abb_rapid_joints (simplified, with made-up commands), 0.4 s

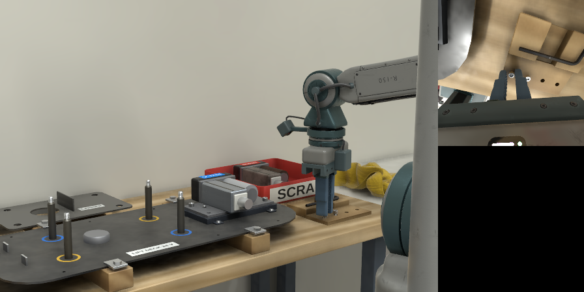R joints 72 66 82 101 112 -79 -3, 531 -202 827, -1 0 -100, 48 -88 0, 13. Torso joints 410. Camera -495 608 1192, 85 -49 -19, -49 -87 0
MoveAbsJ [71.7,66.5,82.1,101.4,112.1,-78.7,-3.0], v10, fine, tool0;
g_MoveTo 13.2;
Set_torso [409.7];

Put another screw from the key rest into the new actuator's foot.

MoveAbsJ [71.9,66.6,81.9,101.8,111.6,-78.0,-2.8], v10, fine, tool0;
g_MoveTo 0.2;
